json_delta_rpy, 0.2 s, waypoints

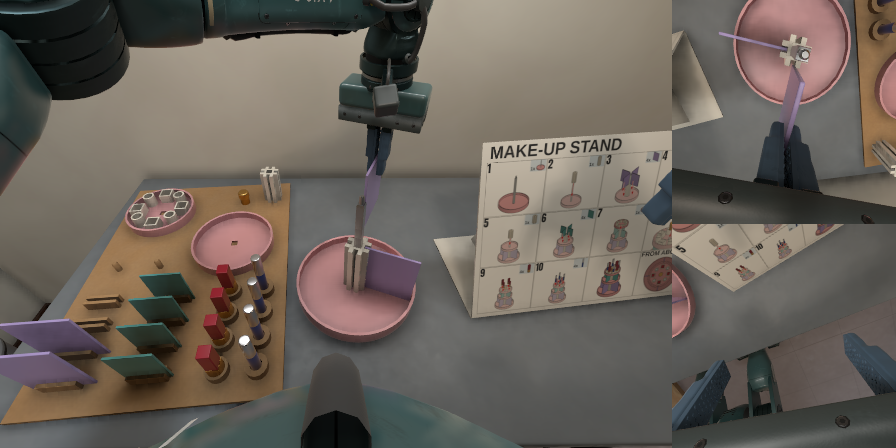R 302 -351 319, -1 -1 -100, -16 -99 1, 110. L 502 -62 238, 0 0 -100, 36 93 0, 3. Base. Camera 111 0 498, 71 0 -70, 0 -100 0

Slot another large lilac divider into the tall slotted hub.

{"right": {"position": {"x": 0.1, "y": -0.3, "z": -0.2}}, "left": {"position": {"x": -0.2, "y": -0.1, "z": -5.9}, "grip": 0.00}, "base": {"forward": 0.1, "left": 0.0, "turn_left": 0.0}}
